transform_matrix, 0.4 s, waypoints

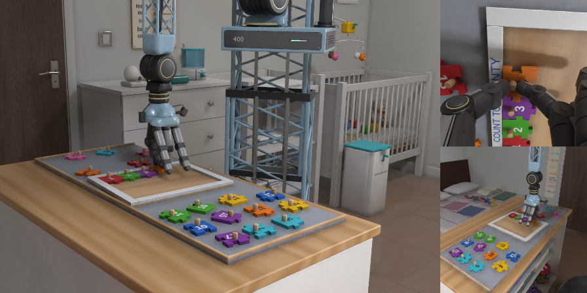R 514 -201 52, 0 0 -100, 58 81 0, 6, tips 0 -17 176, 30 103 174, 0 13 178, -30 103 174. Base. Camera 1973 451 480, -93 -29 -24, -30 95 1
matrix: -0.813 0.582 -0.004 0.514 0.582 0.813 0.002 -0.201 0.004 -0.001 -1.000 0.052; gripper: 0.006; thumb: 0.000 -0.017 0.176; index: 0.030 0.103 0.174; middle: 0.000 0.013 0.178; ring: -0.030 0.103 0.174
base: 0.000 0.000 0.000

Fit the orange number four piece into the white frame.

matrix: -0.813 0.582 -0.003 0.514 0.582 0.813 0.001 -0.202 0.003 -0.001 -1.000 0.048; gripper: 0.000; thumb: 0.000 -0.011 0.173; index: 0.030 0.109 0.169; middle: 0.000 0.003 0.174; ring: -0.030 0.109 0.169
